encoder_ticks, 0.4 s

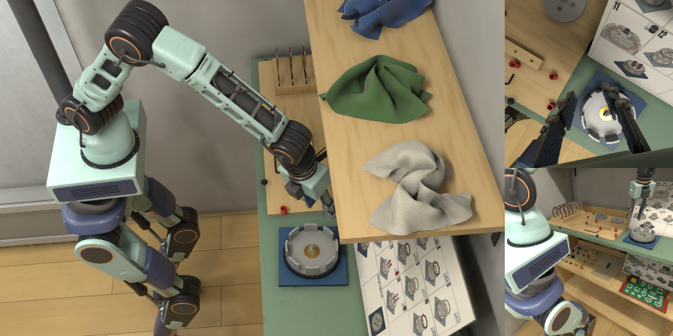R joints 38 33 11 100 10 40 100, 525 -217 974, 21 12 -97, 68 -73 6, 49. Torso joints 398. Base. Camera 412 -1011 2109, -2 63 -77, 99 -8 -9
2481,2424,2169,3188,2157,2504,3191,49,398,0,0,2048

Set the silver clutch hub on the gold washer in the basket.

2341,2360,2173,3304,2216,2322,3434,77,398,0,0,2048
